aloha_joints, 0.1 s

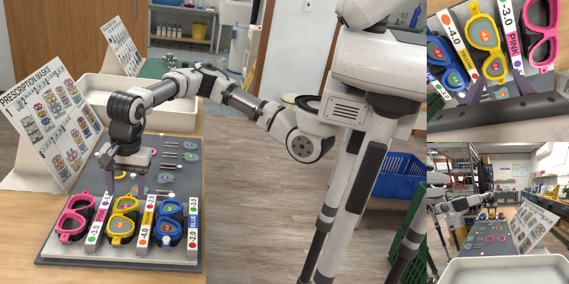R joints 18 102 -84 105 -77 92 -19, 636 284 90, 0 0 -100, 96 29 0, 62. Torso joints 594. Base. Camera 252 901 619, 25 -85 -46, -94 -33 11
[0.311, 1.774, -1.474, 1.824, -1.350, 1.610, -0.336, 0.56, 0.594, 0.000, 0.000, 0.000]

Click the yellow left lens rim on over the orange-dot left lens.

[0.398, 1.766, -1.451, 1.790, -1.354, 1.642, -0.573, 0.56, 0.594, 0.000, 0.000, 0.000]
